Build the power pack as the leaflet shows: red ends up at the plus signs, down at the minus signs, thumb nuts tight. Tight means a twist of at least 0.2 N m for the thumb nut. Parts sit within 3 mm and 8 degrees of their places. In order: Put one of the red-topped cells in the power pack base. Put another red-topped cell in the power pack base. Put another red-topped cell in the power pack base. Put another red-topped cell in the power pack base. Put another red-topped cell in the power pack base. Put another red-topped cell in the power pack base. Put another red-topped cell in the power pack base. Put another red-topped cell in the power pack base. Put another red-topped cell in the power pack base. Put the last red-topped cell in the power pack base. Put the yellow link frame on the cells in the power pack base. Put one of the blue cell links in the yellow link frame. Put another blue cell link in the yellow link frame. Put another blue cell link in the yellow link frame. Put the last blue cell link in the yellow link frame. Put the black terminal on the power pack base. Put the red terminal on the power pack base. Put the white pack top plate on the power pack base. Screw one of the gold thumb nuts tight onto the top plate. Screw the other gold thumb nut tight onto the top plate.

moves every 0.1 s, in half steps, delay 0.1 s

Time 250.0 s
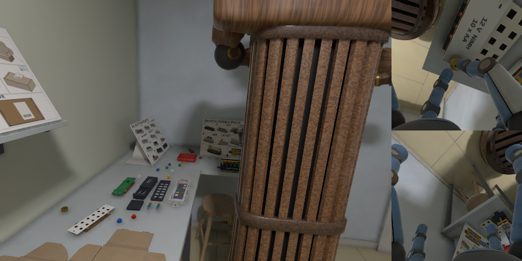C514 R690569557500600500400500508195t500390679i609500679m500609679r391500679e766479490 L591610574500600500408500538012t500512679i646500657m504480682r354500657e645481507

L499498499500400500500m496506497
L499500499500398500500m497506497e489448542
L497500497500398500500
L499498499500398500500e482452546
L499498499499398499500
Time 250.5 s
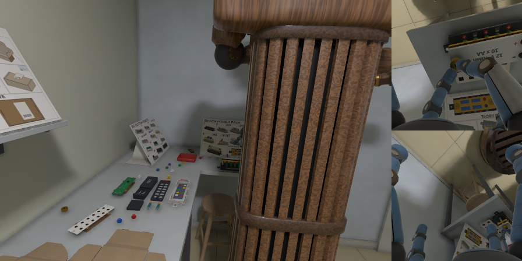C514 R690569557500600500400500508195t500390679i609500679m500609679r391500679e766479490 L591610574500600501415500447006t500512679i646500657m500487679r354500657e642468517

L499498499499398499500e477458549
L497500497500398500500
L497498497500398500500e472458548
L497498497500400500500
L497498500500404500500
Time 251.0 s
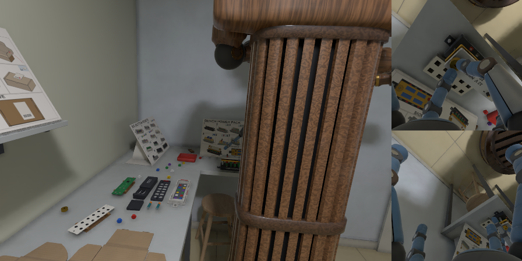C514 R690568557500600500400500508195t500390679i609500679m500609679r391500679e767479490 L591610574500600501497501400005t500512679i646500657m500487679r354500657e636457530

L499500499499406499500e480480531
L499498499499408499500e491494513
L497498497500408500500e497498503
L498500496500406500500e500502500
L499500499500406500500e499500504
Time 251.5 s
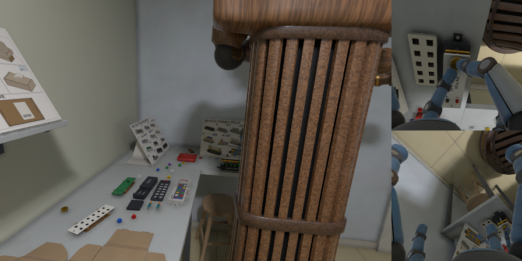C514 R690569557500600500400500508195t500390679i609500679m500609679r391500679e767479490 L591610574500600500576500435005t500512679i646500657m500487679r354500657e632452536

L499500499500408500500e499502504
L499500499501408499500e501504499
L497500497501408499500e501504499
L497498497500408500500e500500500
L497498497500406500500e499500501
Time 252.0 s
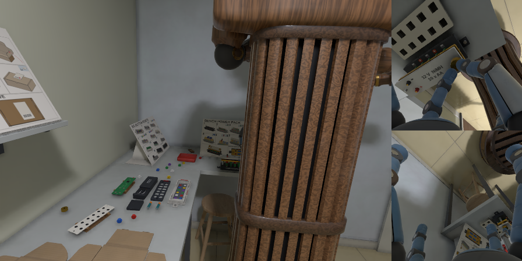C514 R690569557500600500400500508195t500390679i609500679m500609679r391500679e767479490 L591610574500600500600500510005t500512679i646500657m500487679r354500657e632452536

L497500497500406500500e500502500
L499498499500408500500e500502500
L499500499500408500500e501502499
L497500497500406500500e501504499
L497500497500406500500e499500504
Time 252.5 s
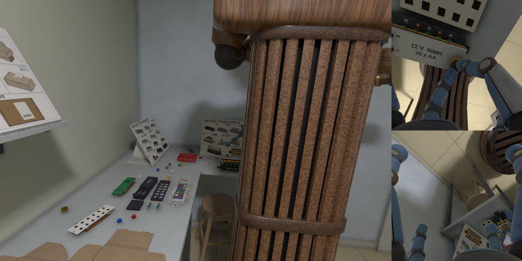C514 R690569557500600500400500508195t500390679i609500679m500609679r391500679e767479490 L591610574500600500554500584005t500512679i646500657m500487679r354500657e632452536

L499498499501408499500e500500500
L499500499501408499500e500502500
L497500497500408500500e501502499
L497498497500410500500e500500500
L497506497500438500500e503510500
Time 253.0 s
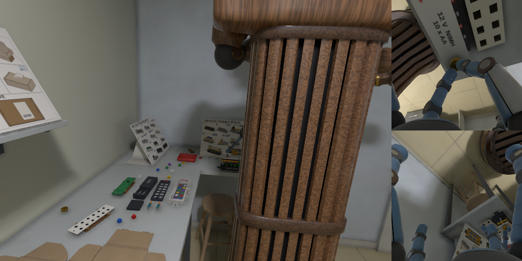C514 R690568557500600500400500508195t500390679i609500679m500609679r391500679e767479490 L591610574500600500461500592005t500512679i646500657m500487679r354500657e632452535

L499512499500478500500e512528487
L499510499500526500500e528546461
L496508499500566500500
L497506500500588500500m500498501
L497506500501598501500m501497502
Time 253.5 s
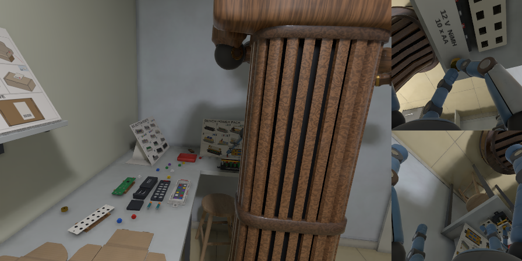C514 R690569556500600500400500508195t500390679i609500679m500609679r391500679e767479490 L591611573500600500472500596003t500513679i646500657m499489677r354500657e636459529

L496506499503602500500t500501500
L496506499501604499500t500501500m501496503
L496506499500606500500m502496503
L497506500503606500500m502495503
L497506500503604500500e511550458
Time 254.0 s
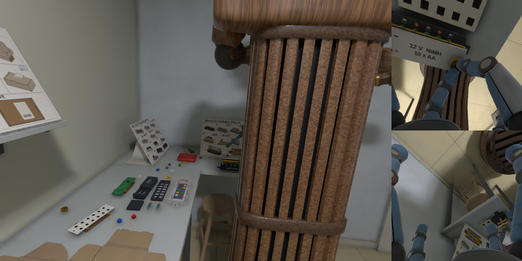C514 R690569556500600500400500508195t500390679i609500679m500609679r391500679e766479490 L591611573500600499563501578004t500513679i646500657m499490678r354500657e642471516

L497506500501596499500m503494503
L497506500501588499500m503494504e503540476
L497506500501586499500m503494504e502528483
L499506499500584500500m504493504e500514494
L499506499500584500500e499500504
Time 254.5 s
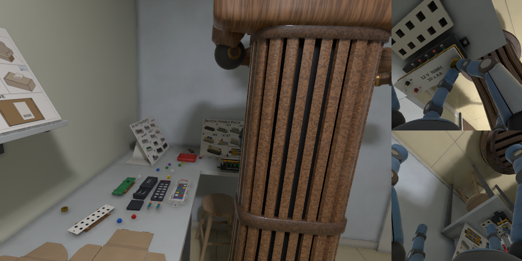C514 R690569556500600500400500508195t500390679i609500679m500609679r391500679e766479490 L590611573500600500600500503004t500513679i646500657m499490678r354500657e645481508

L499506499501584499500m504492504e497504506
L499506499500584497500m504491504e500502503
L499506499499586499500e500508500
L500506500500586500500m504491505e499506501
L500506500501584499500m504491505e498498509
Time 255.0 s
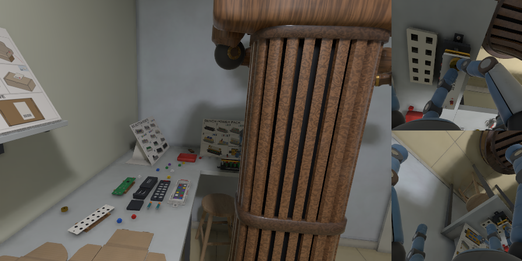C514 R690569556500600500400500508195t500390679i609500679m500609679r391500679e766479490 L590611574499600500572500431004t500513679i646500657m499489678r354500657e645481507

L499506499500584497500m504490505e499506504
L499508499499584499500m505490505e500504503
L499508499500584500500e500506500
L501508499500584500500m504489505e499506501
L500506497499586499500e500502503
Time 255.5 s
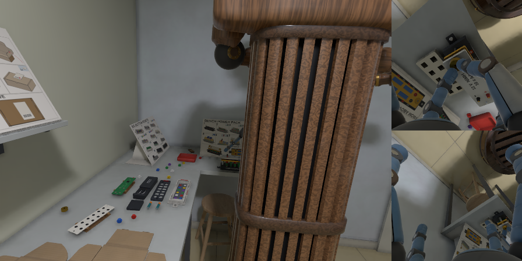C514 R690569557500600500400500508195t500390679i609500679m500609679r391500679e766479490 L590611574500600501502501400004t500513679i646500657m500489678r354500657e645482507

L500508497499586499500m504488506e498504509
L500508497500584500500e499502504
L500508497500584500500m505488506e499502504
L500508497499584501500e500504500
L501508496499584501500m504487506e499506501
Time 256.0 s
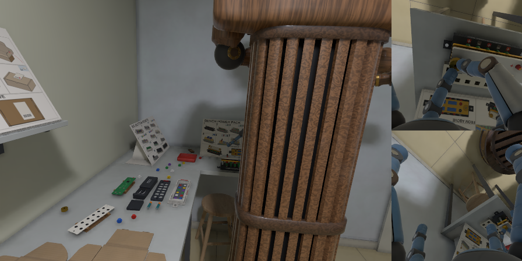C514 R690569556500600500400500508195t500390679i609500679m500609679r391500679e766479490 L590611574500600501430501428005t500513679i646500657m500489678r354500657e645481508

L500508494497586500500m504487506e499504504
L498508496499586499500e499506504
L498508496500584500500m505487506e497504506
L498508496499584501500e500504500
L500508494499584501500m505486506e499506501
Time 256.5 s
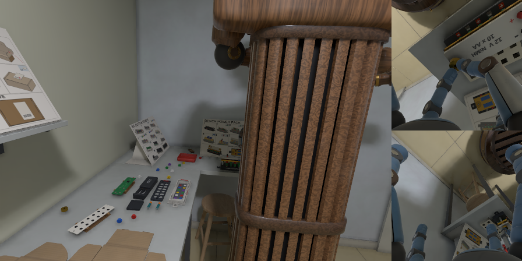C514 R690569557500600500400500508195t500390679i609500679m500609679r391500679e766479490 L591611574500600501400500499005t500513679i646500657m500488678r354500657e644481508

L497508494500580500500m505486507e500500503
L497508494500550500500e499496507
hold
hold
Lm504485507
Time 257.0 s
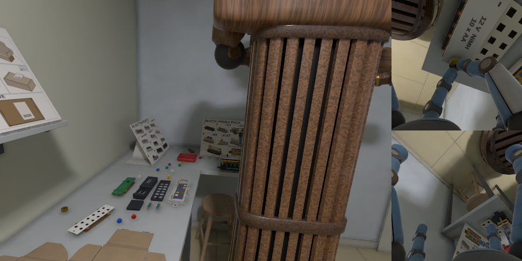C514 R690569556500600500400500508195t500390679i609500679m500609679r391500679e766479490 L591611574500600501410500543005t500513679i646500657m500488679r354500657e644480509

L497508494
L497500494
L497494494499496501500
L500496494500460500500m504486505e498474514
L497496497500418500500m499504497
L497498497500400500500m497511495e489450542
L497500500500398500500m497511495
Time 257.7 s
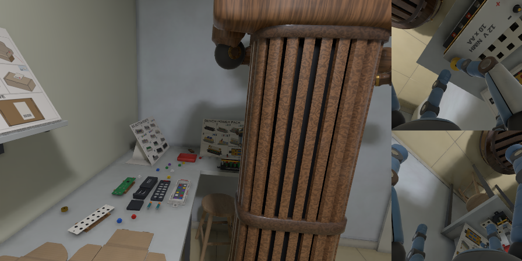C514 R690568556500600500400500508195t500390679i609500679m500609679r391500679e766479490 L591610574500600500401500513017t500513679i646500657m504476684r354500657e644475512

L499498499500398500500e484452545
L497498497499398499500
L497498497499398499500e479458546
L499500499500398500500m499501500e475454551
L499498499500398500500
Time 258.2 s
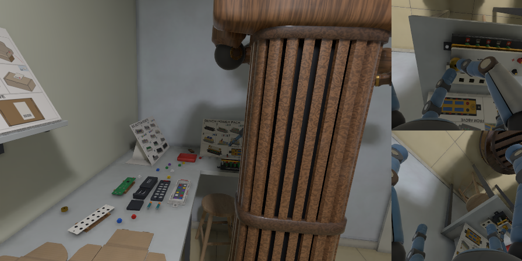C514 R690569557500600500400500508195t500390679i609500679m500609679r391500679e767479490 L591610574500600500434500425007t500513679i646500657m501486679r354500657e639463524

L499498499500398500500
L497500497500400500500e469464545
L499500499499404499500e475472539
L499498499499406499500e488488519
L497498497500408500500e499500501
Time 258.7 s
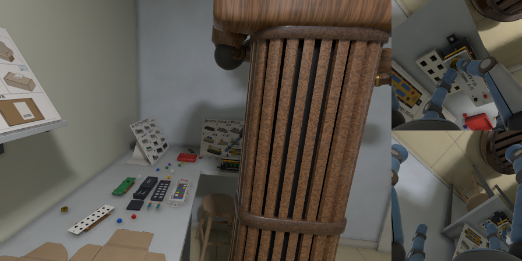C514 R690569556500600500400500508195t500390679i609500679m500609679r391500679e767479490 L591610574500600500524500403006t500513679i646500657m500487679r354500657e632452535

L498500496500408500500e499502501
L497498497500408500500e500502500
L499500499501408499500e501504499
L497502497501408499500e501506499
L497500497500406500500e499498504
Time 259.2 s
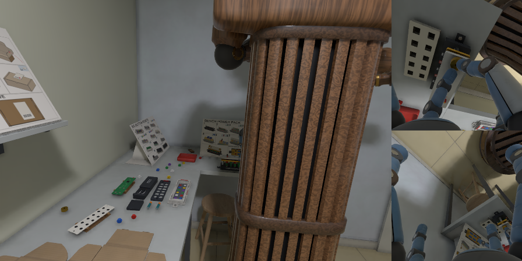C514 R690569556500600500400500508195t500390679i609500679m500609679r391500679e767479490 L591610574500600500591500458006t500513679i646500657m500487679r354500657e632452535

L499498499500406500500e500500500
L499498499500408500500e500502500
L497500497500408500500e500502500
L499498499501406499500e500504500
L497500497501406499500e501504499
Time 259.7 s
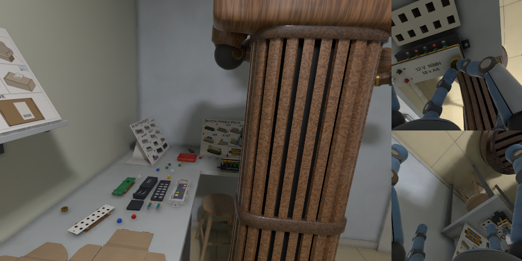C514 R690568557500600500400500508195t500390679i609500679m500609679r391500679e767479490 L591610574500600500590500544006t500513679i646500657m500487679r354500657e632452536

L497500497500408500500e499498504
L497500497500408500500e497500506
L499500499500408500500e500502500
L499500499500406500500e500504500
L499498499500406500500e500502500
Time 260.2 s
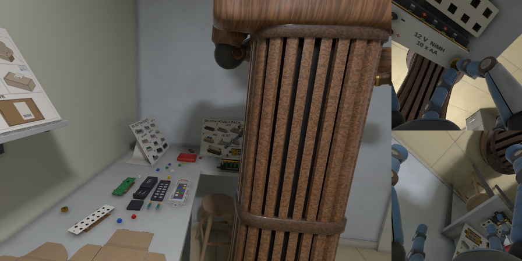C514 R690569557500600500400500508195t500390679i609500679m500609679r391500679e767479490 L591611574500600500522500598006t500513679i646500657m500487679r354500657e632452536

L497498497501408499500e500502500
L497500497501410499500e500504500
L497504497500440500500e504512496
L499512499e512526487
L499510499500526500500e527546462
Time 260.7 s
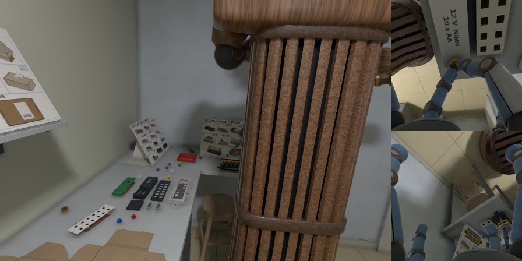C514 R690569556500600500400500508195t500390679i609500679m500609679r391500679e767479490 L591611574500600500445500584006t500513679i646500657m500487679r354500657e632453535

L497508500500564500500
L496508499500586500500m500498501
L494508500503598500500m501496502
L494508500503604500500
L494508500501606501500m502495503
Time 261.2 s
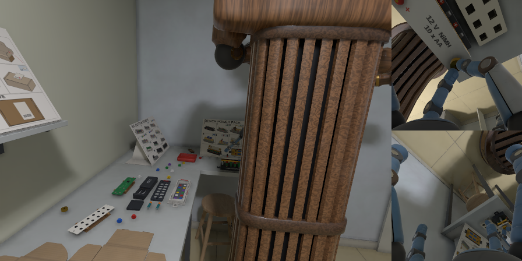C514 R690569556500600500400500508195t500390679i609500679m500609679r391500679e766479490 L591611573500600500499500600003t500513679i646500657m499490677r354500657e639464524

L497508500500606500500m503495503
L497508500501604499500
L497508500501602499500m504494504e511554458
L497508500503596500500e507550463
L497508500501590499500e506538470
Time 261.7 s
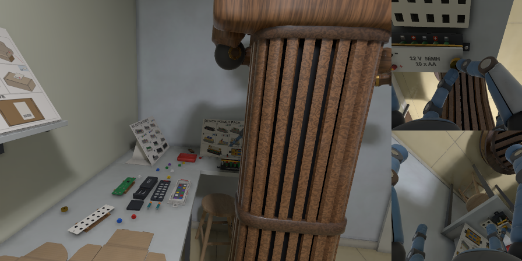C514 R690569556500600500400500508195t500390679i609500679m500609679r391500679e766479490 L591611573500600499582501557004t500513679i646500657m499489677r354500657e644477512

L497508500501586499500m504493505e501520490
L499508501501584499500m504492505e501508496
L500508500501584499500m505491505e500504500
L500508500500584500500e497504506
L500508500499584499500m505490505e499506504
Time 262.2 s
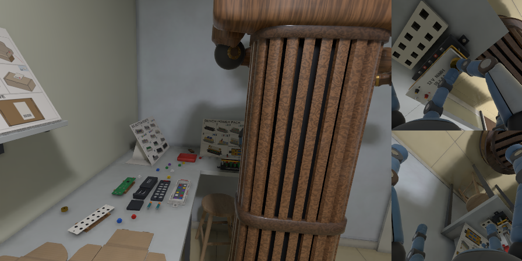C514 R690569556500600500400500508195t500390679i609500679m500609679r391500679e766479490 L590611574499600500598501479003t500513679i646500657m499490678r354500657e645481507

L500508500500586497500m505489505e499506504
L499508499500586497500e500508500
L500508497500584500500m506489506e499506501
L500508497500584500500m506488506e498498509
L501508499499584499500e499504504
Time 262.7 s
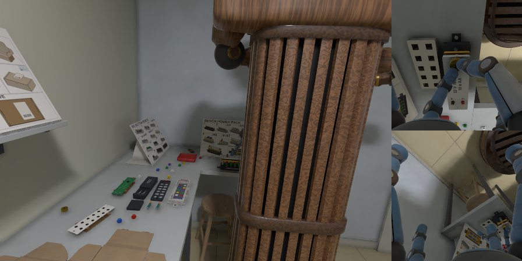C514 R690569556500600500400500508195t500390679i609500679m500609679r391500679e766479490 L590611574499600500554501416004t500513679i646500657m499489678r354500657e645482507

L501510499499584499500e499506504
L501510499499586499500m506487506e499512501
L500508497499586499500e499510501
L500510497499584499500e499500507
L500510497499584499500m506486506e499502507
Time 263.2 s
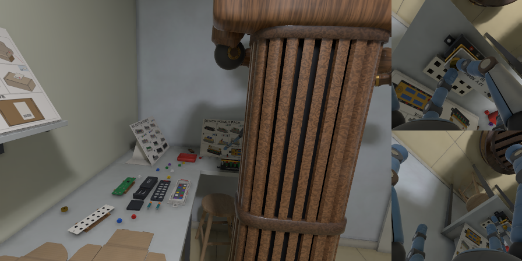C514 R690569556500600500400500508195t500390679i609500679m500609679r391500679e766479490 L590611574500600501478500402004t500513679i646500657m500489678r354500657e645482507

L501510496499584499500e500508500
L501510496500584500500m506486507e499502504
L500510494500586500500m506486507e499502504
L500508494499586501500m506485507e499506501
L500510494499584501500m506485507e499506501
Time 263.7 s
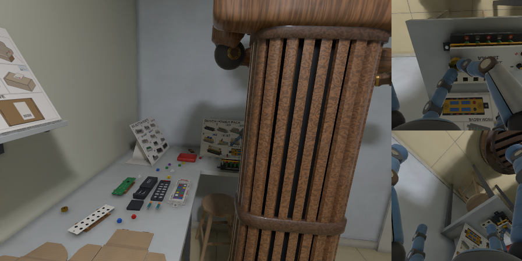C514 R690569556500600500400500508195t500390679i609500679m500609679r391500679e766479490 L590611574500600501420501440004t500513679i646500657m500489678r354500657e645482508

L500510494499584501500m506485507e499506501
L500510494499584501500e497504506
L497510494499586501500m506484507e499504504
L497510494499580501500e497506506
L497510494500550500500e497506506
